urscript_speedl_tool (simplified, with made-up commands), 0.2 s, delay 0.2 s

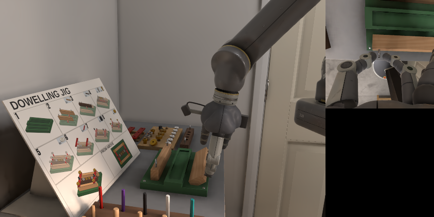R 132 310 678, -13 99 6, 21 -3 98, 14, tips 0 -20 176, 30 125 157, 0 17 178, -30 125 157. Base. Camera 1243, 0 23 97, 100 -2 0

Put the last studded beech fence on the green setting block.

speedl(in_tool([-0.001, -0.001, 0.008, 0.00, 0.00, 0.00]), a=5)
rq_move(230)
set_thumb([0.000, 0.000, 0.000])
set_index([0.000, 0.000, 0.000])
set_middle([0.000, 0.000, 0.000])
set_ring([0.000, 0.000, 0.000])
set_base([0.000, 0.000, 0.00])
